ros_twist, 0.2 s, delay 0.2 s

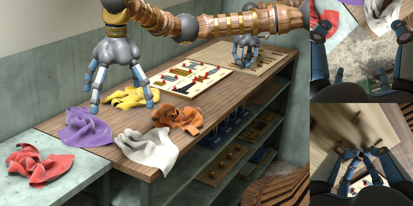R 469 -307 33, 0 0 -100, 9 100 0, 22, tips 0 -21 179, 20 0 179, 0 21 179, -21 0 178. L 519 799 259, 0 0 -100, 0 -100 0, 195, tips 0 110 179, 110 0 179, 0 -110 179, -110 0 179. Base. Camera -95 1694 746, 43 -79 -43, -87 -49 2

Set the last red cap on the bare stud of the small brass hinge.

right_twist: {linear: {x: 0.000, y: 0.000, z: 0.000}, angular: {x: 0.00, y: 0.00, z: 0.00}}
right_gripper: {position: 0.020}
right_thumb: {thumb_x: 0.000, thumb_y: 0.013, thumb_z: -0.001}
right_index: {index_x: -0.012, index_y: 0.000, index_z: -0.001}
right_middle: {middle_x: 0.000, middle_y: -0.013, middle_z: 0.000}
right_ring: {ring_x: 0.010, ring_y: 0.000, ring_z: 0.000}
left_twist: {linear: {x: 0.000, y: 0.000, z: 0.000}, angular: {x: 0.00, y: 0.00, z: 0.00}}
left_gripper: {position: 0.195}
left_thumb: {thumb_x: 0.000, thumb_y: 0.000, thumb_z: 0.000}
left_index: {index_x: 0.000, index_y: 0.000, index_z: 0.000}
left_middle: {middle_x: 0.000, middle_y: 0.000, middle_z: 0.000}
left_ring: {ring_x: 0.000, ring_y: 0.000, ring_z: 0.000}
cmd_vel: {linear: {x: 0.000, y: 0.000}, angular: {z: 0.00}}
